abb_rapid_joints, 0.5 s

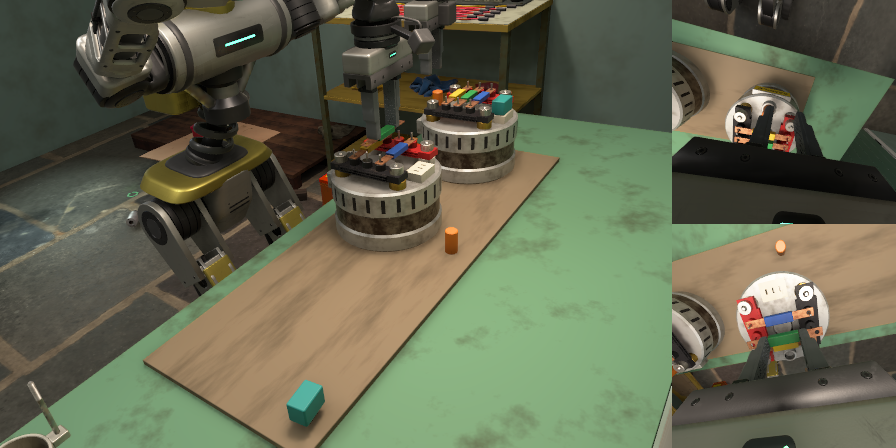R joints 123 17 -112 90 -58 80 64, 437 -38 1027, 0 1 -100, 2 -100 0, 42. L joints 114 62 -95 119 -72 99 59, 360 246 1031, 0 0 -100, -2 100 0, 29. Torso joints 371. Base. Camera 890 -689 1338, -56 64 -52, 79 61 -10
T_ROB_R: MoveAbsJ [122.7,16.6,-111.9,90.2,-58.4,79.7,63.8], vmax, fine, tool0;
T_ROB_R: g_MoveTo 41.7;
T_ROB_L: MoveAbsJ [114.3,62.0,-94.6,119.0,-71.8,99.4,59.2], vmax, fine, tool0;
T_ROB_L: g_MoveTo 29.1;
Set_torso [370.6];
Set_base [0.0,0.0,0.0];

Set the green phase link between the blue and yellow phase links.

T_ROB_R: MoveAbsJ [122.1,16.5,-111.9,91.5,-59.2,78.6,65.2], vmax, fine, tool0;
T_ROB_R: g_MoveTo 35.8;
T_ROB_L: MoveAbsJ [114.3,62.0,-94.6,119.1,-71.9,99.3,59.2], vmax, fine, tool0;
